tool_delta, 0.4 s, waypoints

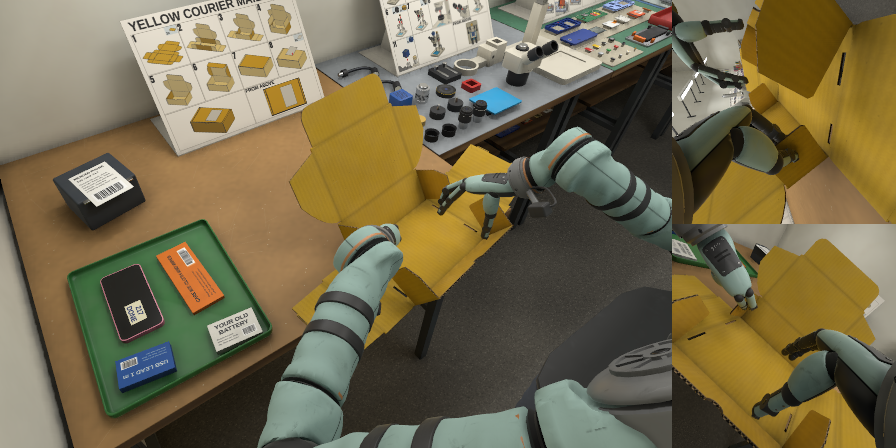R 225 555 543, -18 98 -8, -78 -9 62, 72, tips 13 -1 106, 18 82 106, 4 85 106. L 53 588 522, -42 71 56, -80 1 -60, 0, tips 14 -34 103, 18 -42 106, 6 -42 104. Base. Camera 647, 0 72 69, 100 0 0

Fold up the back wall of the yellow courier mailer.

R490463521488506509492t500498499i500500499m500497500 L505501504500502500500t506466477i497528483m498510494 B500500500
